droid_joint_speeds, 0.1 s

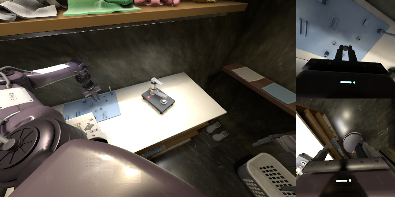R joints 157 66 -144 131 -83 23 -156, 356 -300 294, 0 0 -100, -87 -50 0, 110. L joints 99 87 -120 73 -70 7 -31, 361 622 94, 0 0 -100, 95 -32 0, 16. Torso joints 819. Base. Camera 121 39 686, 56 31 -77, 48 -88 0

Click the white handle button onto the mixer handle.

[0.01, 0.01, 0.00, 0.02, -0.01, 0.00, 0.01, 0.00, 0.00, -0.38, 0.17, 0.10, -0.16, -0.01, 0.46, 1.00, 0.000, 0.000, 0.000, 0.00]
